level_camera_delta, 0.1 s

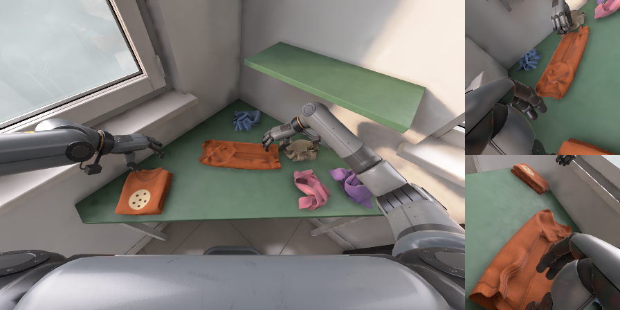R 188 557 436, -7 100 -1, -100 -7 5, 43, tips 17 17 123, 26 76 125, 6 77 124, -15 77 121. L -288 448 295, 1 100 0, -70 1 -72, 62, tips 17 -7 123, 27 -86 125, 6 -86 125, -16 -86 121. Base. Head 0 54. Camera 1401, 0 81 58, 100 0 0

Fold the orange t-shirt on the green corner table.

R499511507500501495501t500499500i500500500m500500500r500500500 L500500500t500500500i500500500m500500500r500500500 B500500500
